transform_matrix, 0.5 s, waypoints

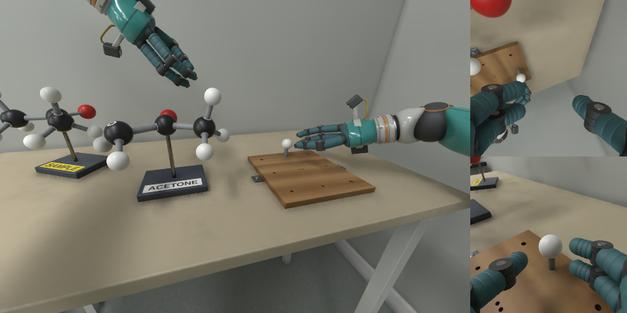R 633 -153 884, 38 88 -30, 92 -40 0, 38, tips 0 -28 145, 12 27 147, -12 27 147. L 615 122 1046, 42 -61 -68, 90 17 40, 44, tips 0 31 145, 12 -30 147, -12 -29 147. Base. Head 2 24. Camera 198 3 1031, 91 3 -40, 4 -100 0
right matrix: 0.120 0.917 0.379 0.633 0.273 -0.398 0.876 -0.153 0.954 -0.002 -0.298 0.884; gripper: 0.038; thumb: 0.000 -0.028 0.145; index: 0.012 0.027 0.147; middle: -0.012 0.027 0.147
left matrix: 0.130 0.899 0.417 0.615 0.776 0.170 -0.608 0.122 -0.618 0.403 -0.675 1.046; gripper: 0.044; thumb: 0.000 0.031 0.145; index: 0.012 -0.030 0.147; middle: -0.012 -0.029 0.147
base: 0.000 0.000 0.000
head: 0.036 0.416

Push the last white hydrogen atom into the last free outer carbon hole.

right matrix: 0.107 0.917 0.383 0.642 0.272 -0.398 0.876 -0.132 0.956 0.011 -0.293 0.875; gripper: 0.037; thumb: 0.000 -0.028 0.146; index: 0.012 0.025 0.147; middle: -0.012 0.025 0.147
left matrix: 0.130 0.899 0.417 0.614 0.775 0.170 -0.608 0.122 -0.618 0.403 -0.675 1.046; middle: -0.012 -0.030 0.146
